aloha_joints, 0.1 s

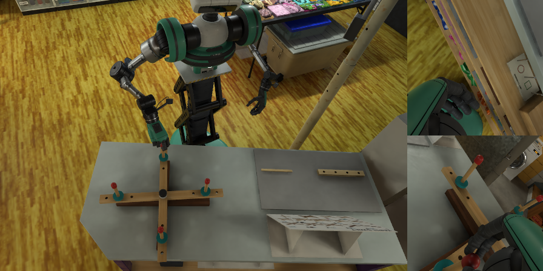R joints -28 46 31 129 54 -72 3, 357 -380 1050, -1 0 -100, 99 12 -1, 13, tips 15 32 124, 25 60 125, 6 61 125, -10 43 56, -22 41 51. L joints -50 23 18 127 63 -61 62, 224 218 915, 7 -91 -42, -50 -40 77, 52, tips 15 -13 124, 21 -80 125, 4 -81 125, -12 -80 121, -27 -83 110. Torso joints 413. Base. Camera 1031 -571 2077, -51 31 -80, 42 90 8
[-0.874, 0.403, 0.320, 2.225, 1.092, -1.062, 1.091, 0.55, 0.015, -0.013, 0.124, 0.021, -0.080, 0.125, 0.004, -0.081, 0.125, -0.012, -0.080, 0.121, -0.027, -0.083, 0.110, -0.488, 0.795, 0.540, 2.251, 0.941, -1.263, 0.056, 0.14, 0.015, 0.032, 0.124, 0.025, 0.060, 0.125, 0.006, 0.061, 0.125, -0.010, 0.043, 0.056, -0.022, 0.041, 0.051, 0.413, 0.000, 0.000, 0.000]

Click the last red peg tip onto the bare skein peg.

[-0.876, 0.403, 0.322, 2.229, 1.092, -1.064, 1.092, 0.55, 0.015, -0.013, 0.124, 0.021, -0.080, 0.125, 0.004, -0.082, 0.125, -0.012, -0.080, 0.122, -0.027, -0.082, 0.109, -0.484, 0.823, 0.519, 2.248, 0.962, -1.238, 0.052, 0.01, 0.018, 0.055, 0.116, 0.022, 0.047, 0.120, 0.006, 0.050, 0.120, -0.011, 0.043, 0.056, -0.022, 0.041, 0.051, 0.412, 0.000, 0.000, 0.000]
